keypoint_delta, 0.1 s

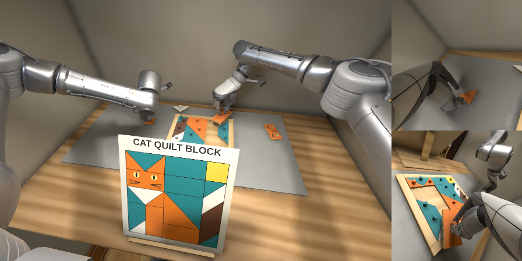R 116 450 557, 0 100 1, -94 0 -34, 1, tips 16 37 135, 17 60 136, 7 48 68, -11 46 60. L -227 480 566, 0 100 0, 78 0 -63, 11, tips 15 -31 134, 16 -70 135, 7 -47 80, -11 -43 71. Base. Camera 543, 0 71 70, 100 0 0

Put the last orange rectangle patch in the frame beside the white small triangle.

R474502482494499500507499493t501509497i502491497m500500500r500500500 L499501500497499503504499497t500500500i500500500m500500500r500500499 B500500500
